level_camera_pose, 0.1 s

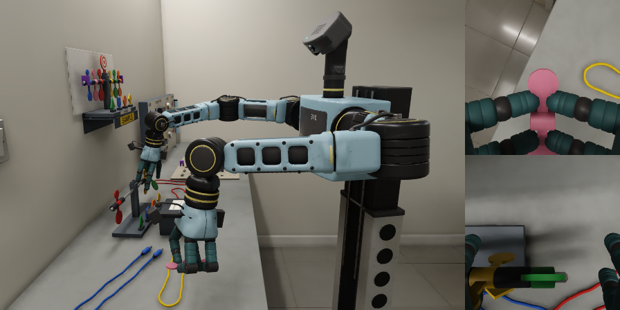R -315 375 1138, -21 98 2, 8 -1 100, 110, tips 19 -63 132, 19 64 132, -19 64 132, -19 -63 132. L -83 351 519, -19 98 -9, -43 0 90, 4, tips 19 10 108, 19 -10 108, -19 -10 108, -19 10 108. Base. Camera 470, 0 24 97, 100 0 0
R421594535479598502508499600110t500500500i500500500m500500500r500500500 L479588380481598491457500590004t500500500i500500500m500500500r500500500 B500500500

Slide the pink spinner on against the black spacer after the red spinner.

R421594535479598502508499600112t500497500i500502500m500503499r500497499 L479588380481598491457500590000t500497498i500504497m500505497r500495497
